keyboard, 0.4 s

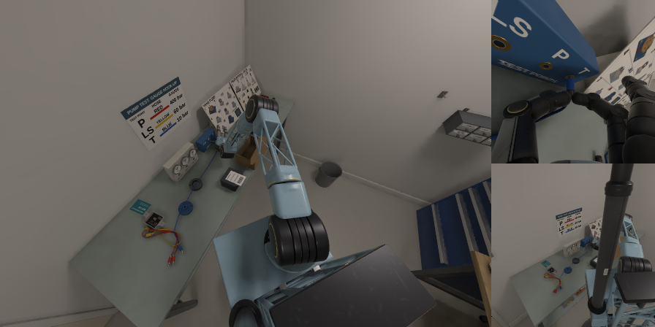R -228 935 954, -37 37 85, 41 -76 51, 0, tips 0 -16 159, 30 95 176, 0 7 162, -30 94 176. Base. Camera 988, 0 80 60, 100 0 0

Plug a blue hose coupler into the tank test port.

> a8 r1 w3 x1
